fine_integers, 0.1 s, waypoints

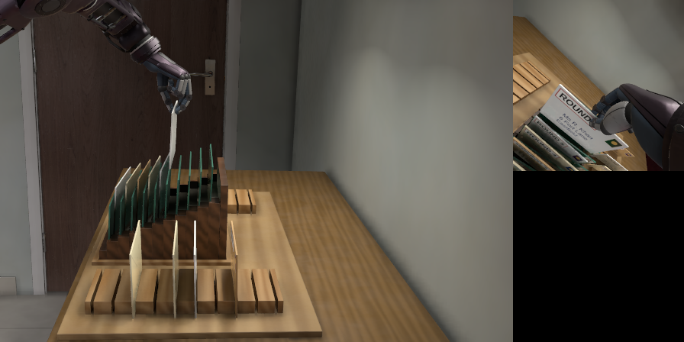R 526 43 303, 4 -2 -100, 100 2 4, 0, tips 12 34 104, 20 45 105, 5 45 105, -8 36 47, -18 35 42. Base. Camera 574 -1237 521, 10 96 -26, 100 -9 4
52642,4253,30283,21715,22105,139,0,1245,3399,10415,2010,4535,10514,495,4477,10538,-823,3568,4665,-1845,3497,4224,0,0,0

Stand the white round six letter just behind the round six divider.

52672,4242,30331,21735,22101,128,93,1344,4509,10012,1877,4043,10319,462,3893,10244,-829,3582,4643,-1805,3453,4261,1,72,0
